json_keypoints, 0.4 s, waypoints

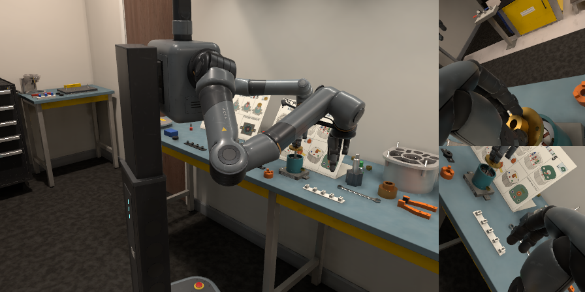R 392 -385 1040, 0 1 -100, 71 71 1, 72, tips 17 2 124, 28 90 125, 6 91 125, -13 40 66. L 544 -22 966, -5 -4 -100, 63 77 -7, 15, tips 17 -28 124, 25 -60 125, 6 -59 124, -14 -42 57. Base. Camera -371 -1119 1443, 42 84 -34, 90 -44 1
{"right": {"points": [392.0, -386.4, 1160.4, 360.0, -417.9, 1040.0, 424.9, -352.9, 1040.7], "thumb": [16.9, 2.3, 123.6], "index": [27.5, 90.5, 125.0], "middle": [5.6, 90.9, 124.5], "ring": [-13.1, 40.3, 66.3]}, "left": {"points": [549.8, -16.8, 1085.3, 554.8, -8.6, 964.4, 532.6, -35.6, 966.7], "thumb": [16.6, -28.2, 123.6], "index": [24.7, -60.4, 125.1], "middle": [5.6, -59.1, 124.2], "ring": [-13.5, -42.5, 56.6]}, "base": [0.0, 0.0, 0.000]}

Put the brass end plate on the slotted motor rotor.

{"right": {"points": [391.7, -386.2, 1160.5, 359.7, -417.7, 1040.2, 424.6, -352.7, 1040.9], "thumb": [17.0, 2.4, 123.6], "index": [27.1, 90.7, 125.0], "ring": [-13.2, 40.2, 66.4]}, "left": {"points": [549.5, -17.7, 1077.7, 549.8, -15.3, 957.3, 537.1, -30.7, 958.7], "thumb": [18.9, -44.4, 119.4], "index": [23.7, -50.4, 122.0], "middle": [5.6, -53.5, 122.0], "ring": [-13.3, -41.7, 57.3]}}
